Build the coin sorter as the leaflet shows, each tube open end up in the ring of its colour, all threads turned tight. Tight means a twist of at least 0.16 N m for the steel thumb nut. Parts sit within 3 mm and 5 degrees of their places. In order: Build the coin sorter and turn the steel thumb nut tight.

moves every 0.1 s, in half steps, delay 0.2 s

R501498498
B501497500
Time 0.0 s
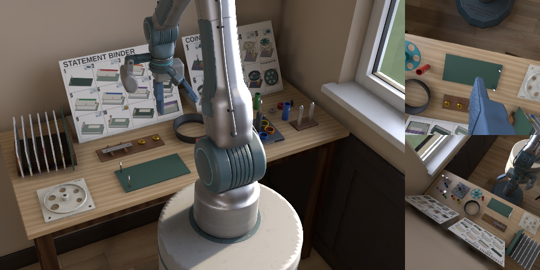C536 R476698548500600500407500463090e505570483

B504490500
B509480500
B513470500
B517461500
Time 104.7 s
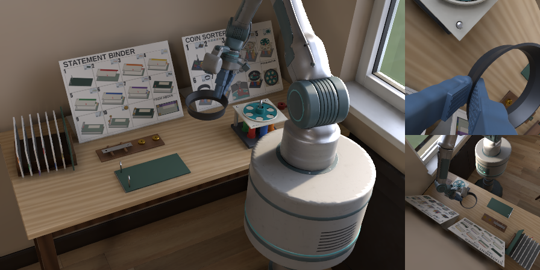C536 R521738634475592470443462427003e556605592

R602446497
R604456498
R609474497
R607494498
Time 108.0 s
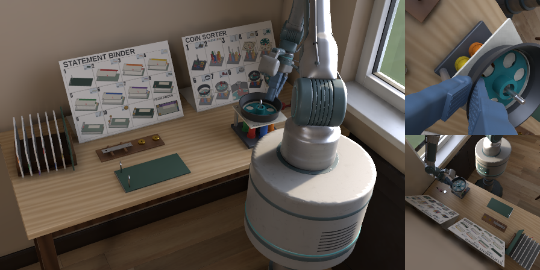C536 R570740634475591468444460427003e583605596

hold
hold
R499498498
hold
hold
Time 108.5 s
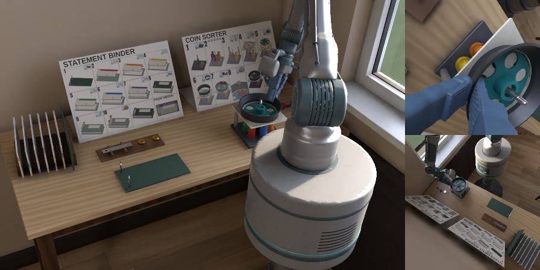C536 R570740634475591469444460427003e583606596

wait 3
R499498496500500500515
hold
hold
R499498498
hold
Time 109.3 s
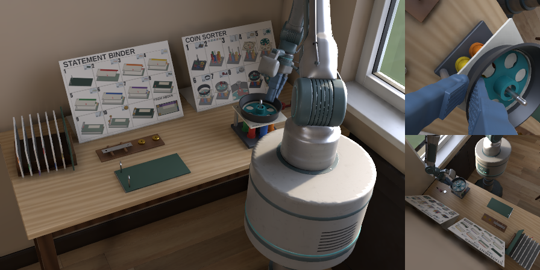C536 R570740634475591468444460427017e583606596

hold
R498496497
R496492495
R498480494
R498462494
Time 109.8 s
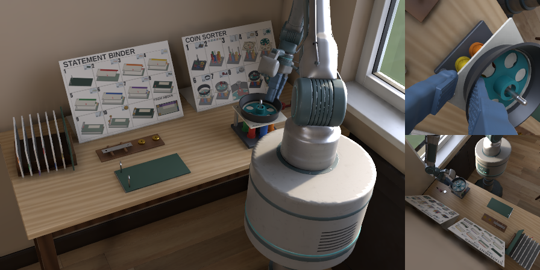C536 R570740634475591468444459428021e583606596

R505450504503492498531
R515442516506480495500
R526464533511466492500
R537504545518452491500
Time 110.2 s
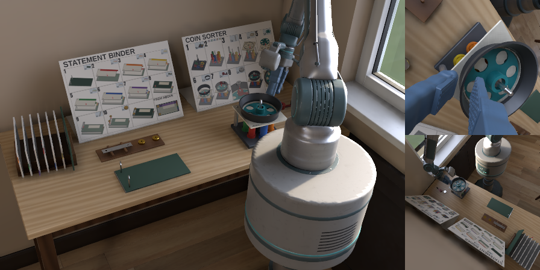C536 R570734634476592469446461426021e582601592

R541538553520444491500
R541552554523442492500
R540556554523444495500
R539560551524446497500
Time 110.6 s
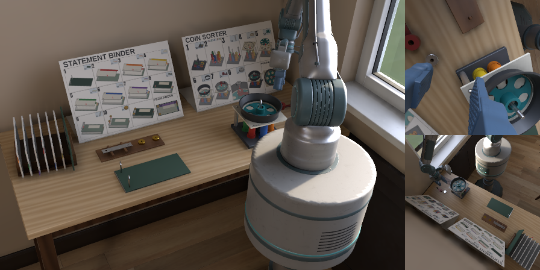C536 R579734645493597476476475406052e581602593

R536558547524448498500
R532554542522454500500
R524546535518462502500
R519540526514472501500
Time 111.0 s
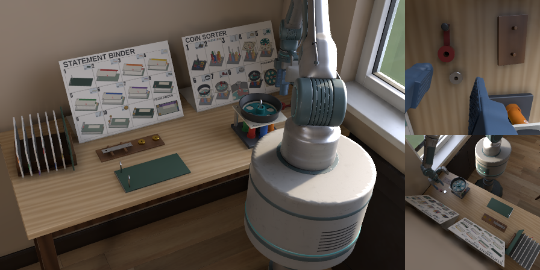C536 R587747656501600491515491402052e582610599

R512530518510482501500
R506522508506490500500
R503514503
R500506500502498501500
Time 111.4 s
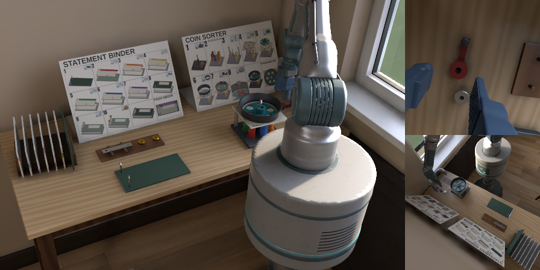C536 R590755661500600499532499405052e585616602

hold
hold
hold
R500510500500502500500
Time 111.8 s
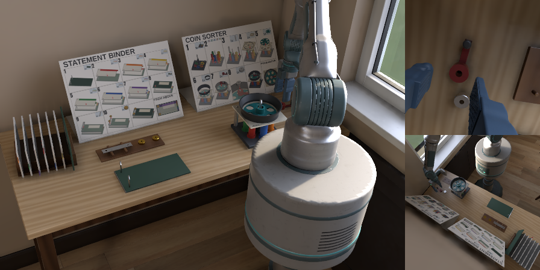C536 R591757662500600500535500406052e586617603

R499524504
R499536504
R499540502
R498534499
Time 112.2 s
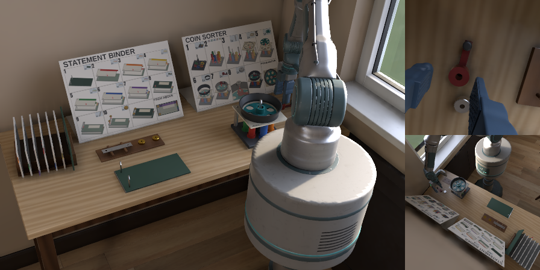C536 R591761663500600500534500406052e586620604

R498524499503502499485
R497510501
R497502503
hold
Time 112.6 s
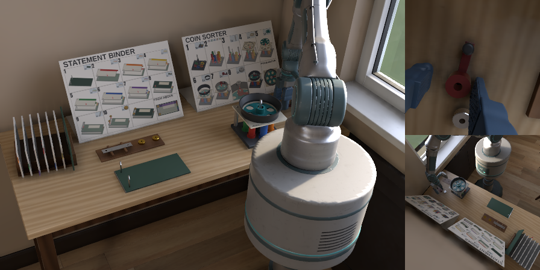C536 R591768663500600500533500406051e586626607

hold
R501496498500500500486
hold
hold
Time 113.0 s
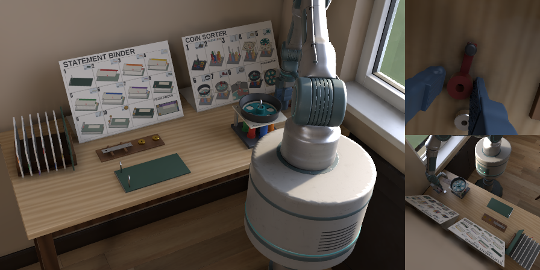C536 R590768664500600501533501406033e586627608

hold
hold
R499496497500500500490
hold
hold
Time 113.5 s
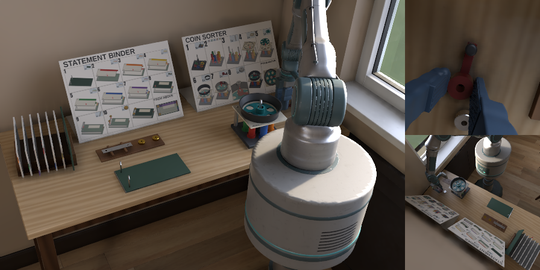C536 R591768664500600501533500406031e586627607

R499476497
R498450495
R495422490
R491404484500498500500
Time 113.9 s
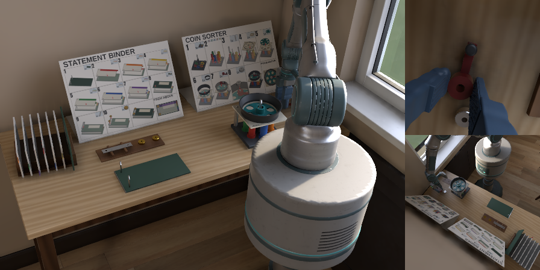C536 R591767664500600500533500406031e586625607

R482396472
R474398459
R465406443498498499500
R458418429497496501500
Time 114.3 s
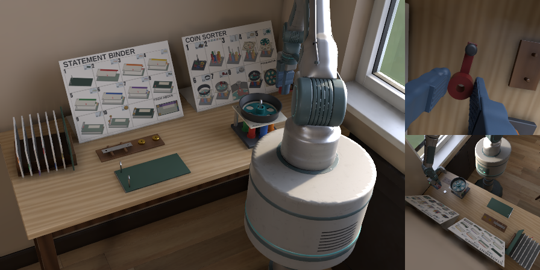C536 R588745660500600501534501406031e584610599

R451432418497496501500
R446446411
R442458407498496499500
R442466407
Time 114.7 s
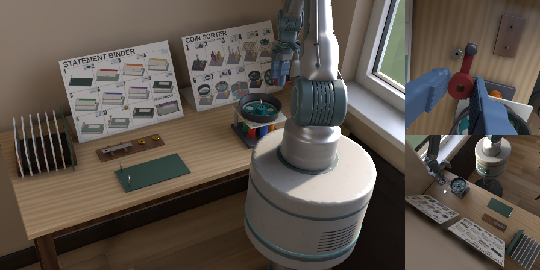C536 R579729644500600501536501407031e579593584

R447476412499496502500
R454484421497496501500
R463496437497496501500
R470506453
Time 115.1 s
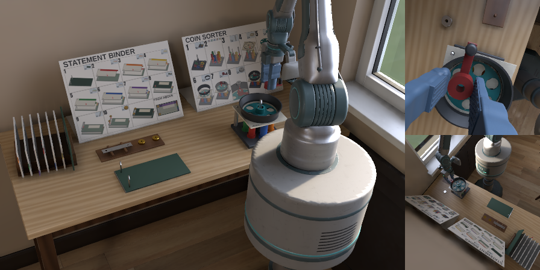C536 R567723625500600501538501408031e573582571

R482514471
R492516483
R497510492
hold
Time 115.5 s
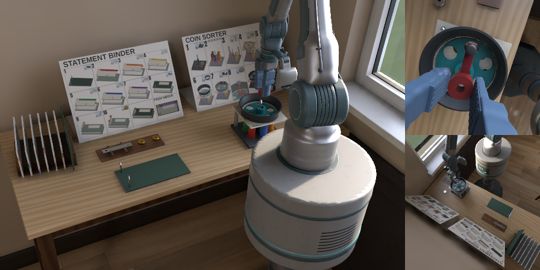C536 R561725617500600500540500408031e570579566

hold
hold
R500500500
R499504502
R499506502503502499500
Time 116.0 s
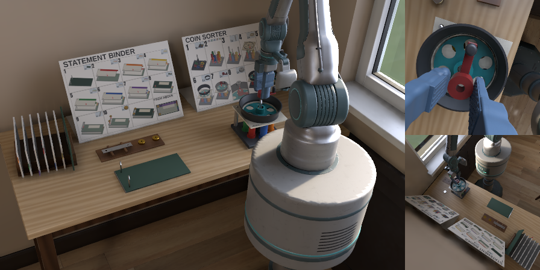C536 R561726617500600500539500408031e569580567

R500508500
R499508497
R499508497
R501508498
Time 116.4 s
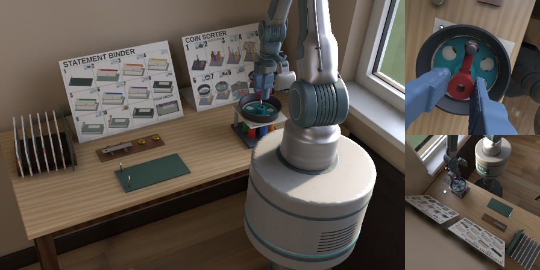C536 R561728617500600501539501408031e569581569

R501508498
R501506498
R499504497
R499506497
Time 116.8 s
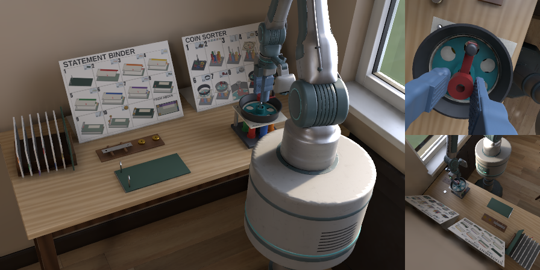C536 R561730617500600501539501408031e569582570

R501508498
R501508498
R501506498
R499506497
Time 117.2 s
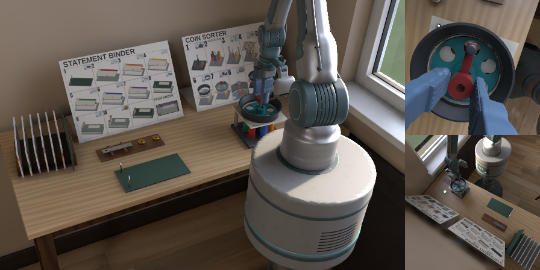C536 R561732617500600501539501408031e568583572

R499506497
R499506497
R501508498
R501510498
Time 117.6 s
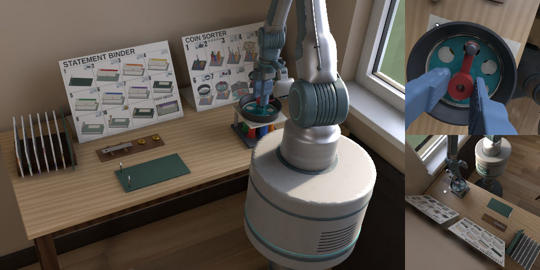C536 R561734617500600501539501408031e568584573

R501510498
R499508497
R499506497
R499504497
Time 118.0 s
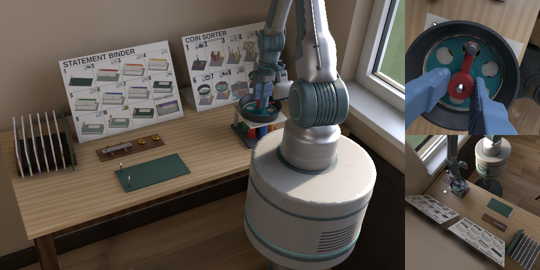C536 R561736617500600501539501408031e568586575

R501504498
R501504498
hold
hold
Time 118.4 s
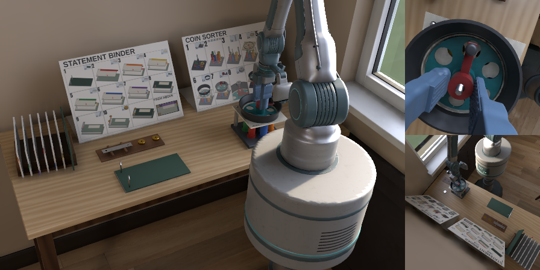C536 R561737617500600501539501408031e567587577

R499500497500500500512
hold
hold
hold
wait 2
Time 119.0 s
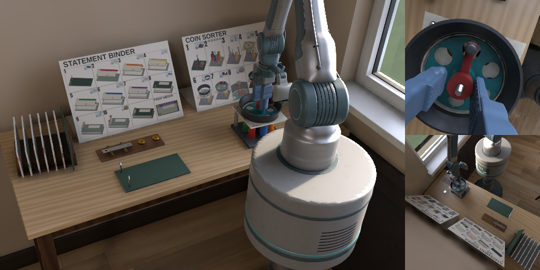C536 R561738617500600501539501408042e567587577

R502496496
R502494494
R502480494
R500460496
R507444514500498500505
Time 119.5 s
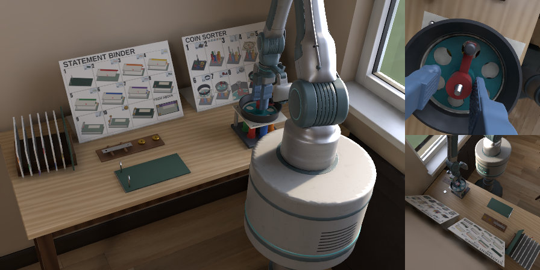C536 R561738617500600501539501408043e568587577

R520438539500496500500
R537452570499494502500
R548478595499492502500
R554512604498490499500
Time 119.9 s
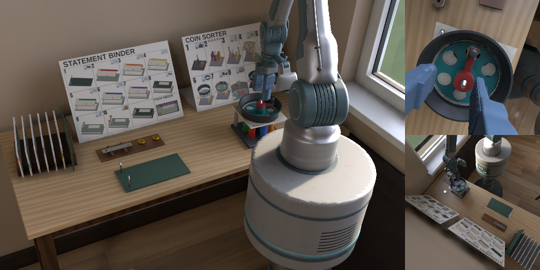C536 R563727620500600501540501408048e570582570

R554536601499490497500
R548562587501492498500
R537588567503494499500
R525600546
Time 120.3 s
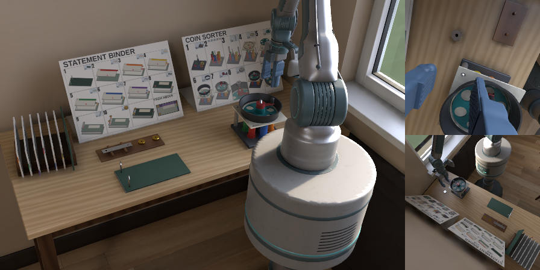C536 R574728642500600499546499411048e576590582

R512598527503498499500
R505584512
R502568504
R500550500
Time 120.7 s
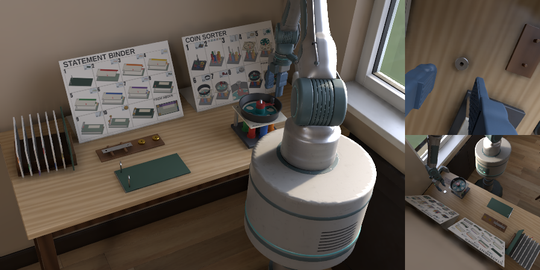C536 R580746653500600499549499413048e580607597

R499536497
R498520499
hold
R499498497
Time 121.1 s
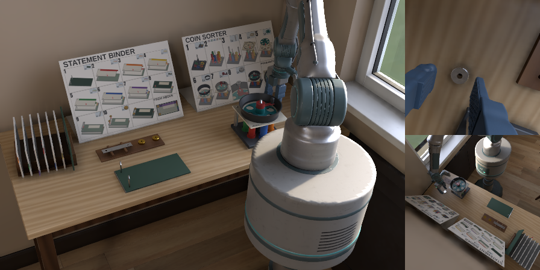C536 R581761654500600500549500413048e580616603

hold
hold
R497506501
R496514502
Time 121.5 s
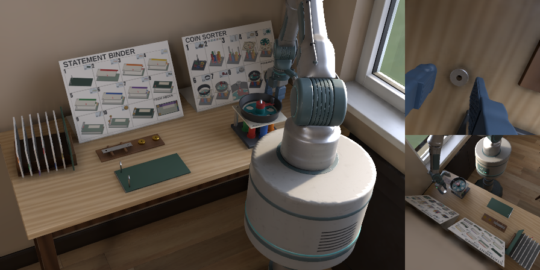C536 R581762654500600500549500413048e580617603

R497522501
R498526499502500501500
R498524499
R497514501500500500485
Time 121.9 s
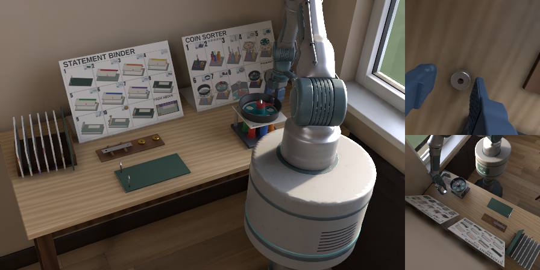C536 R581765655500600500549500413048e580619604

R497506501
R496500502
hold
hold
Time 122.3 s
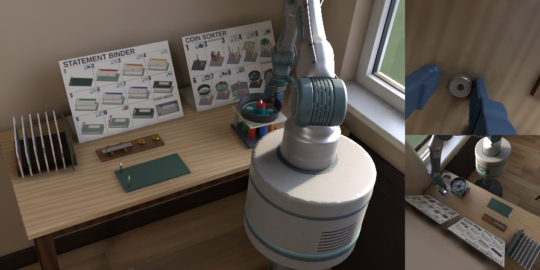C536 R580769656500600500549500413034e580623606

R499496497502500501487
hold
hold
hold
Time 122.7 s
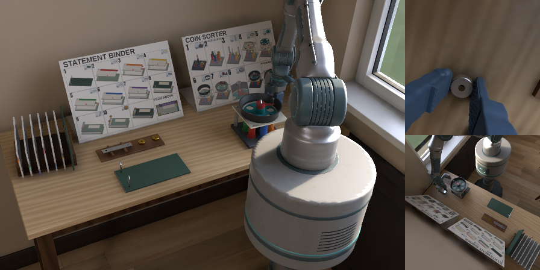C536 R580769656499600500549501413027e579623606

R499498497501500498491
hold
R498496499500500500500
hold
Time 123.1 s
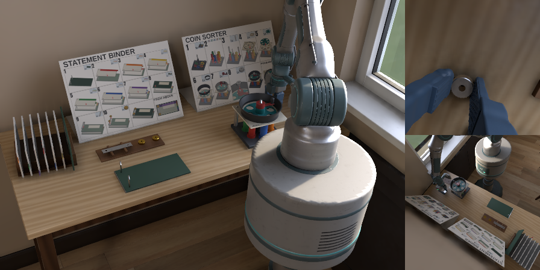C536 R580769656499600501549501413027e579623606

hold
R500474496
R500448496
R497416494
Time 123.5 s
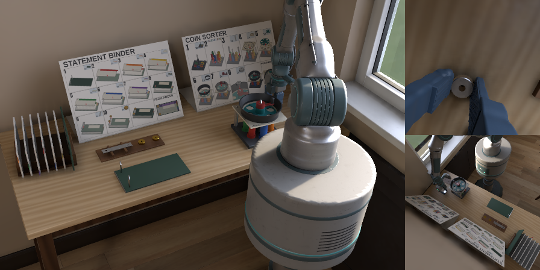C536 R580769656499600501549501413027e579623606

R494398487
R488386477
R481386464
R473394446
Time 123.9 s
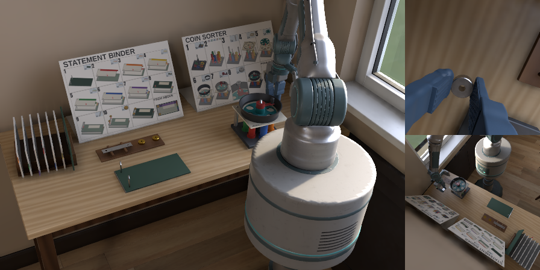C536 R580756655499600501549501413027e579610599

R466406430
R457426413
R450446402497498501500
R453468404
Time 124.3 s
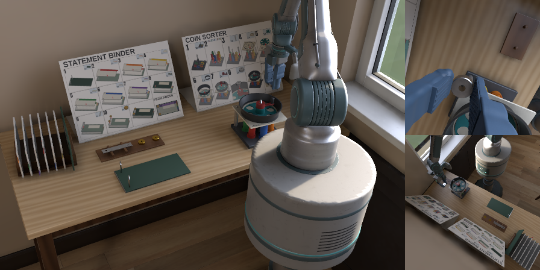C536 R574731644500600502549502413027e576592584

R459484414
R467502433
R474514450
R485520470
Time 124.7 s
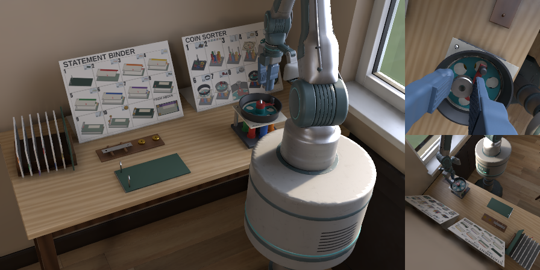C536 R565723625500600501550501413027e572581569

R493518484
R499510495
hold
R501498498
